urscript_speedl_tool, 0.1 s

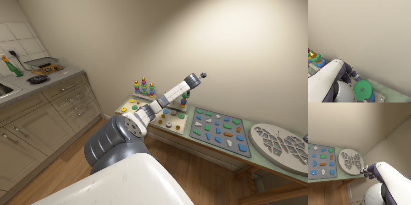R 365 185 138, 0 100 0, 89 0 46, 96, tips 15 -12 123, 21 106 124, 4 106 125, -13 107 122, -28 104 102. L 234 452 637, 30 94 15, 44 0 -90, 27, tips 16 -17 124, 15 -73 126, 7 -44 64, -10 -43 57, -22 -42 52. Base. Head 63 40. Camera 609, 0 64 77, 100 0 0

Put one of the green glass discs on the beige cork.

speedl(in_tool([0.000, 0.000, 0.000, 0.00, 0.00, 0.00]), a=5) # right
rq_move(0) # right
set_thumb([0.000, 0.000, 0.000]) # right
set_index([0.000, 0.000, 0.000]) # right
set_middle([0.000, 0.000, 0.000]) # right
set_ring([0.000, 0.000, 0.000]) # right
set_little([0.000, 0.000, 0.000]) # right
speedl(in_tool([-0.012, -0.003, 0.023, 0.00, 0.00, 0.00]), a=5) # left
rq_move(223) # left
set_thumb([-0.008, 0.031, 0.011]) # left
set_index([-0.010, -0.033, 0.005]) # left
set_middle([0.000, 0.000, 0.000]) # left
set_ring([0.000, 0.000, 0.000]) # left
set_little([0.000, 0.000, 0.000]) # left
set_base([0.000, 0.000, 0.00])
set_head([0.00, 0.00])
